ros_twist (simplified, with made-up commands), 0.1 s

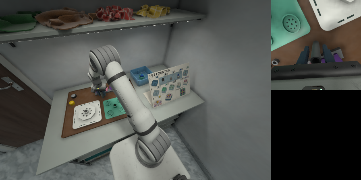R 614 171 50, 0 0 -100, 42 91 0, 37. Base. Camera -4 117 706, 61 -28 -74, -41 -91 0

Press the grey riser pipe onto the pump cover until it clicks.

twist: {linear: {x: 0.004, y: -0.002, z: -0.084}, angular: {x: 0.00, y: 0.00, z: 0.00}}
gripper: {position: 0.000}
cmd_vel: {linear: {x: 0.000, y: 0.000}, angular: {z: 0.00}}
